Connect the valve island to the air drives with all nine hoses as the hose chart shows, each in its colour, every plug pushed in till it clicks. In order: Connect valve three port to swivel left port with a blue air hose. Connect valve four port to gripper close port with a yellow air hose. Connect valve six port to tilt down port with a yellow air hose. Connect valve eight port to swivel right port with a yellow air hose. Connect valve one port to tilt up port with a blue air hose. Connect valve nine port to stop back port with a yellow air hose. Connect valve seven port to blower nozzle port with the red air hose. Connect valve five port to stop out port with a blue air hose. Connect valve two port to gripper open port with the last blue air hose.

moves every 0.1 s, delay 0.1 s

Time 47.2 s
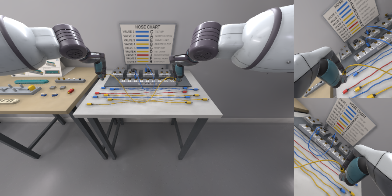C540 R540566372507599511490489599000t521545652i524572654m509556578e641507285 L432565385494599514500514401000t521456652i525429654m509444578e348512275 E500540

R472484532495494518500e490507514 L500484544498504481500e507505512
R471492533494494518500e488512518 L500493544497504482500e511509517
R470500534494493518500e485516520 L501499545497505482500e513513522
R470505535494494518500e484520522 L502504546496505482500e517518525
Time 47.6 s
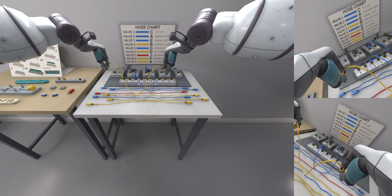C540 R525559387477597500482496598000t521545652i524572654m509556578e634510294 L433558406524597507496508400000t521456652i525429654m509444578e353515283 E500540

R470507535494494518500e481524524 L501505547496504482500e520522528
R469508534494494518500e478529525 L502506546496504482500e524524530
R469508534494494518500e476531526 L502507546496504482500e529526532
R469509534494494518500 L503507546496504482500
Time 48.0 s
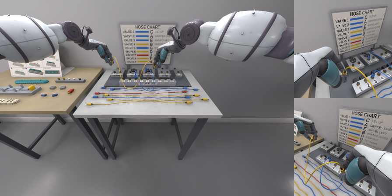C540 R512560400457589489474499597000t521545652i524572654m509556578e627518302 L435559423546589498490503401000t521456652i525429654m509444578e361522293 E500540

R470510534494494517500 L503508545496504483500
R472512531495495516500 L503511540497503485500
R476516525496496513500 L503516532497502488500
R483522517497498509500e478528512 L502522521498501492500
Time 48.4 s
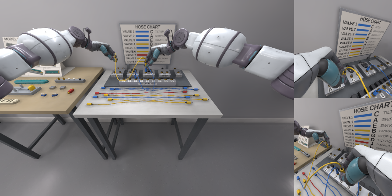C540 R499563413438575477465500594000t521545652i524572654m509556578e613533312 L437561441566574489484500401000t521456652i525429654m509444578e379534309 E500540

R490526510e487522506 L502525511
R494529505500500502500e493518503 L501527505
R496527502t506517494i503484494 L501526504
R498521502t505510497i502491497 L500521503
